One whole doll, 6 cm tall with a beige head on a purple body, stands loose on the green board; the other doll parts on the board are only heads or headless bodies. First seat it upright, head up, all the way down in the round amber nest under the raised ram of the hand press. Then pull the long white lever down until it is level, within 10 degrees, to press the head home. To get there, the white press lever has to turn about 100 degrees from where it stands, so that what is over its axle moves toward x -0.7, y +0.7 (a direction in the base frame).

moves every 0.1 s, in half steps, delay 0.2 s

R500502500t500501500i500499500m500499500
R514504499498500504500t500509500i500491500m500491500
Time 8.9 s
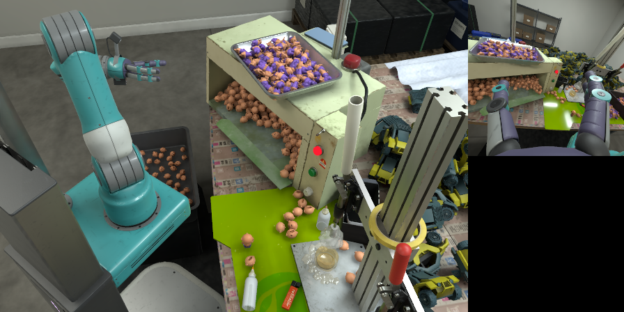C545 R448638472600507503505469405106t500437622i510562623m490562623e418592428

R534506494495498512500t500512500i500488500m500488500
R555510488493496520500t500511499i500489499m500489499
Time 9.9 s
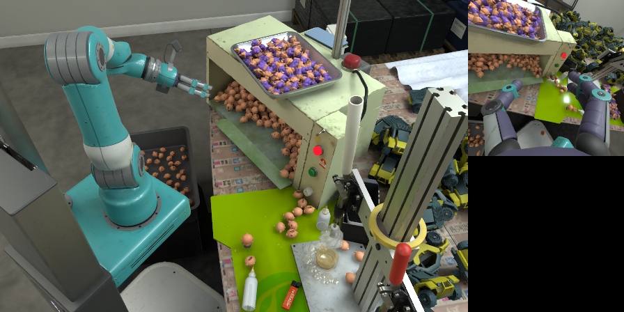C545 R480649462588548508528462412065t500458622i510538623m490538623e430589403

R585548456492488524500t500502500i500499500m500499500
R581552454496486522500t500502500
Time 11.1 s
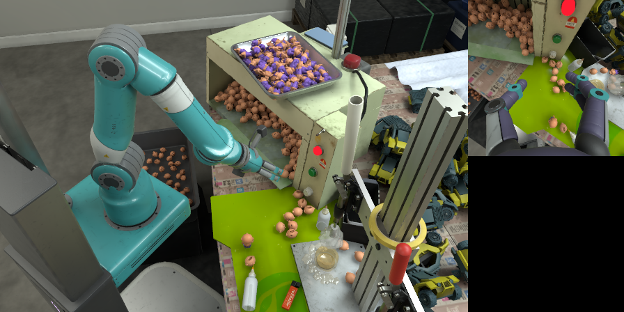C545 R517687424554574541570489429056t500464623i510535623m490535623e447591408

R457570425522488496500
R455570433519490493500
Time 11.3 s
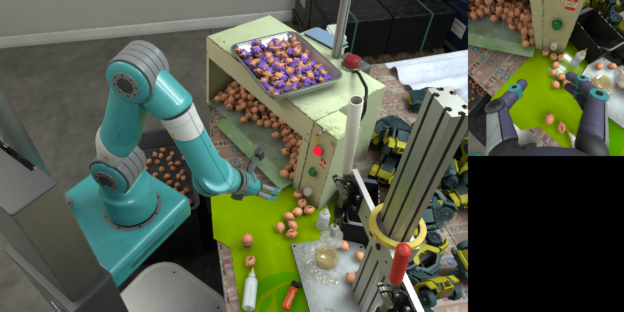C545 R514694415551570551574495433056t500464623i510535623m490535623e457595400

R454568443517494491500
R457560457515498491500
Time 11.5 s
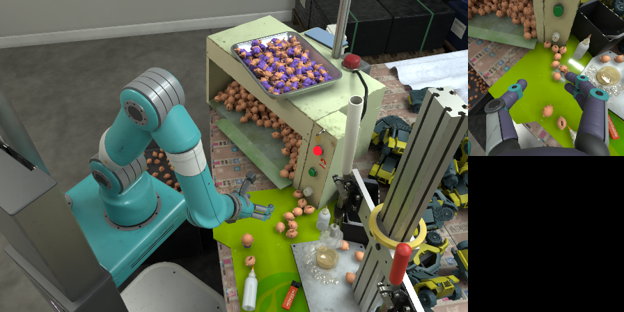C545 R508703405550562560578499437056t500464623i510535623m490535623e466605381

R462550469511500491500
R475532482506500494500
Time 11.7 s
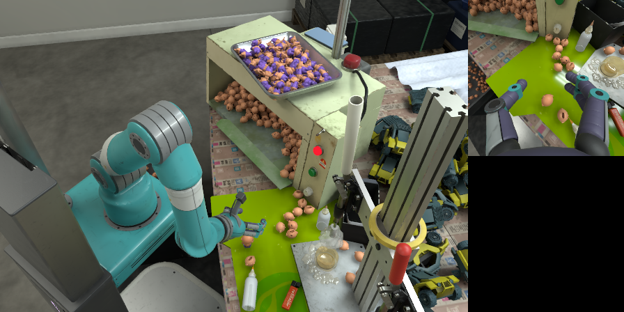C545 R503709400552556565578500438056t500464623i510535623m490535623e468613370

R490514493
hold
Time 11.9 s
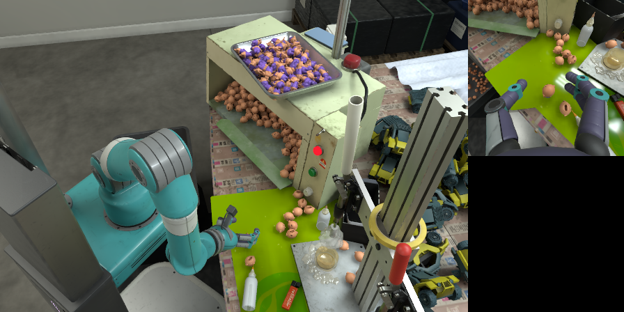C545 R501713398553553566578500437056t500464623i510535623m490535623e468616366

hold
hold
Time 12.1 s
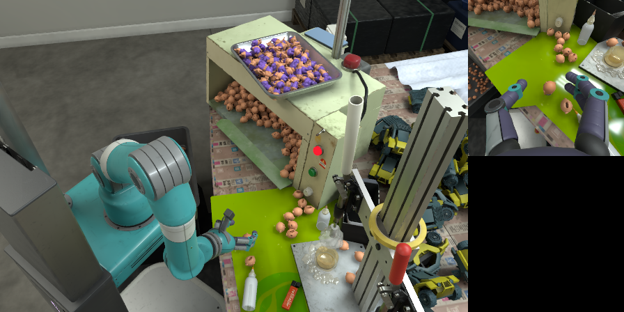C545 R500713398553553566578500438056t500464623i510535623m490535623e467618364

hold
R500504500
R500506500
hold
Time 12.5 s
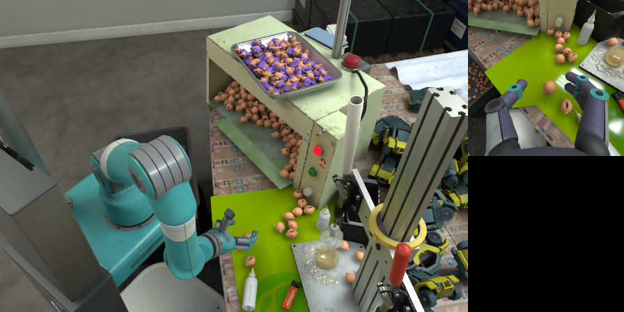C545 R500713398553553566578500438056t500464623i510535623m490535623e467618364

hold
R502504500t500501500i500499500m500499500
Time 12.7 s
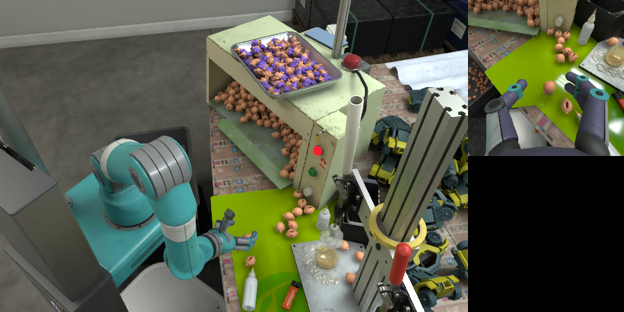C545 R500714398553553566578500438056t500464623i510535623m490535623e468619364

R504512500504500496500t500505500i500495500m500495500
R506522502508500495500
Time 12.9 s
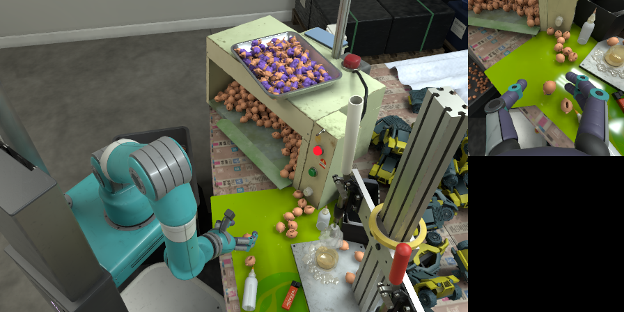C545 R500714398553553566578500438055t500464623i510535623m490535623e468619364

R506532504511500493500t500502500i500499500m500499500
R508538505511500491500t500509498i500493499m500493499
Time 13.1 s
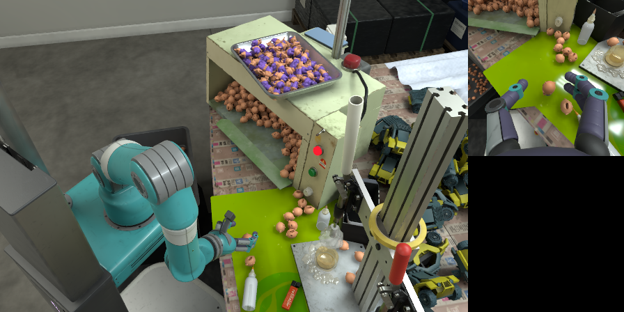C545 R501716398554550568578500438049t500468623i510531623m490531623e469622361

R508538505509500493500t500502500i500498500m500498500
R506534504504500494500t500508498i500493499m500493499
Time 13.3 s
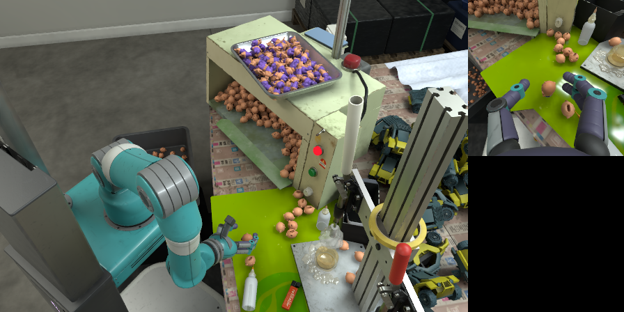C545 R502719399555546569578500438048t500469623i510531623m490531623e470625360

R504530504502500498500t500498500i500501500m500501500
R502526502
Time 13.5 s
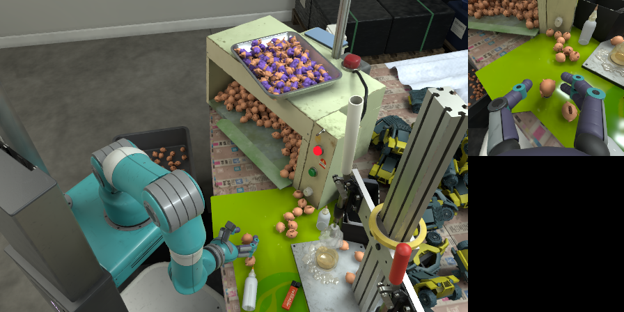C545 R503723399556542571578500438040t500473622i510527623m490527623e473634356

R502518502t500496501
hold
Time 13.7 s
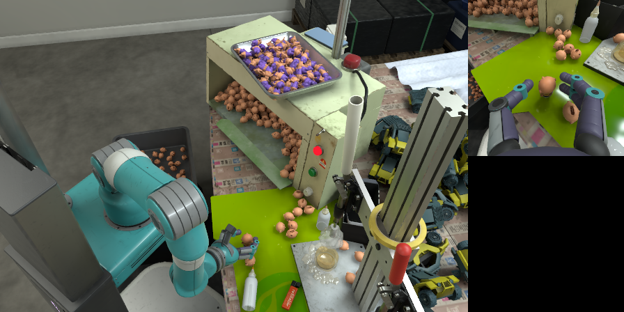C545 R503726400556542571578500438040t500472622i510527623m490527623e474637356

hold
hold
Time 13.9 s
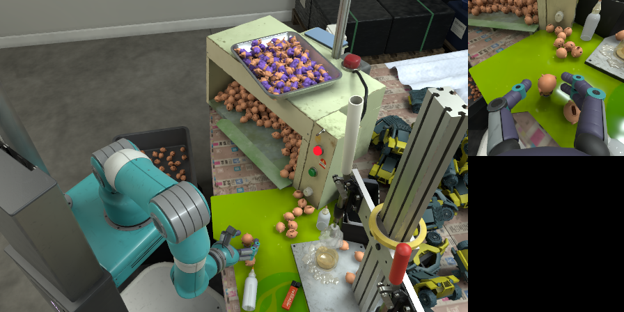C545 R503727400556542571578500438044t500470622i510529623m490529623e474638355

Rt500505500i500495500m500495500
hold
Rt500505500
Rt500505500i500496500m500496500
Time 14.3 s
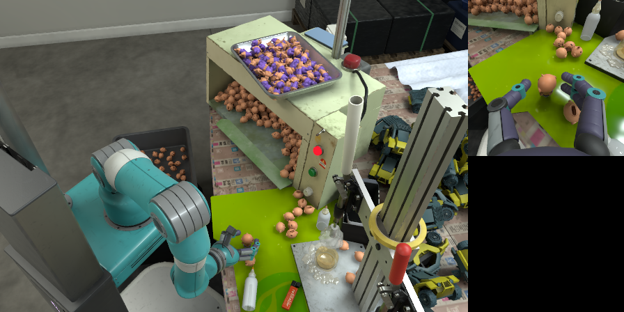C545 R503727400556542571578500438042t500471622i510528623m490528623e474638355

Rt500505500i500496500m500496500
Rt500505500i500496500m500496500
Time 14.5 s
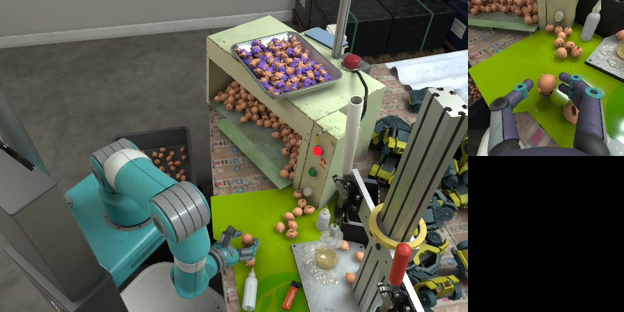C545 R503727400556542571578500438035t500475622i510525623m490525623e474638356

Rt500505500i500496500m500496500
Rt500505500i500496500m500496500
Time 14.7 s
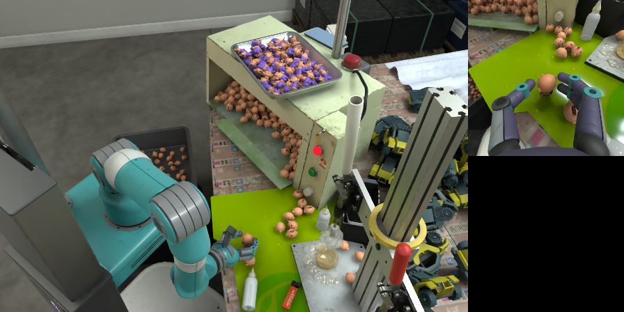C545 R503727400556542571578500438030t500478622i510522623m490522623e474638356

Rt500505500i500496500m500496500
Rt500503500i500496500m500496500
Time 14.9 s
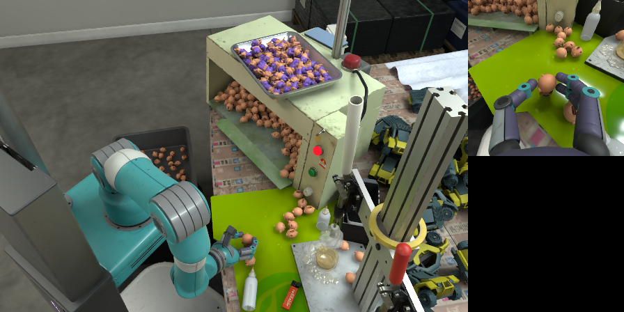C545 R503727400556542571578500438024t500481622i510520623m490520623e474638356

Rt500499500i500501500m500496500
Rt500503499i500498500m500499500
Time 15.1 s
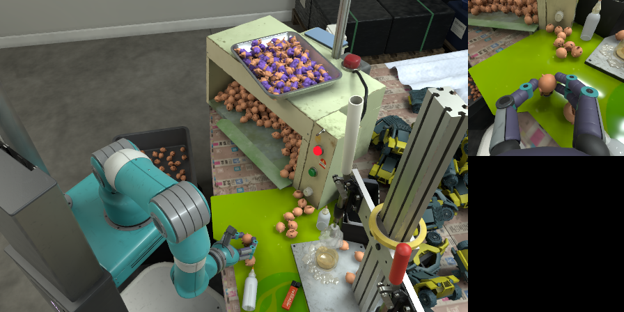C545 R503727400556542571578500438021t500483622i510519623m490518623e474638356

Rt500509497i500495499m500497499
Rt500511496i500493498m500496498
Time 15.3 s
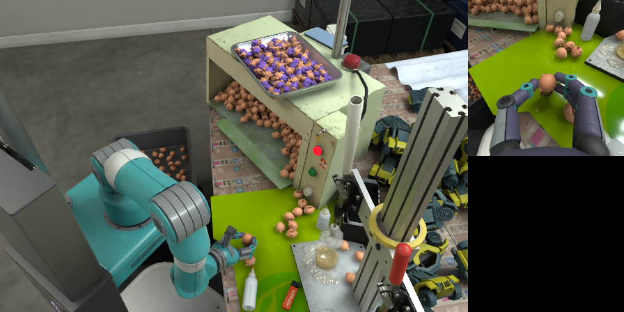C545 R503726400556542571578500438021t500483623i510519623m490517623e474638356

R500494500t500509497m500495498
R500478500i500493498m500493498
